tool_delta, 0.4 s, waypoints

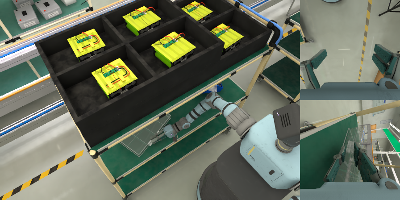R -50 1378 623, -88 32 -36, -36 -93 4, 22. L 171 1298 -94, 0 100 0, 54 0 -84, 120. Camera 2032, -5 82 57, 100 6 0

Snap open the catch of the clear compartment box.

R503505498515505522511 L500500500
